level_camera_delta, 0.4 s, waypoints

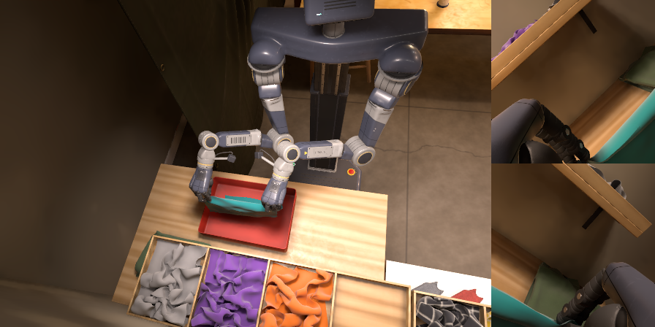R -348 1178 455, -9 95 -29, -30 -30 -91, 0, tips 14 38 124, 24 47 125, 6 49 125, -10 43 56, -22 42 51. L -107 1178 402, -13 95 -27, 43 30 85, 0, tips 17 -36 124, 24 -47 125, 6 -45 124, -10 -43 56, -22 -42 51. Base. Camera 1436, -15 88 45, 99 16 0

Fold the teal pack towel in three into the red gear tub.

R492539460505500498500t507542474i492479488m498481486r500500500l500500500 L491539460505500498501t504458476i492520489m497518487r500500500l500500500 B500500500
